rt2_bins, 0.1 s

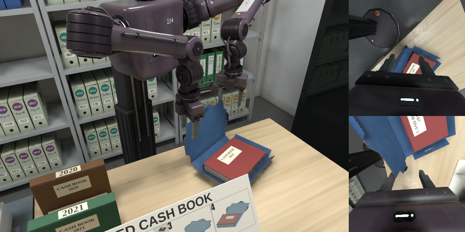R 365 -123 180, 0 0 -100, 94 -35 0, 66. L 367 130 180, -1 0 -100, 94 34 -1, 66. Base. Camera 821 -669 693, -58 61 -54, 74 68 -3

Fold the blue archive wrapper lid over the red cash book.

0 144 128 130 128 128 129 101 145 128 130 127 127 128 102 128 128 128
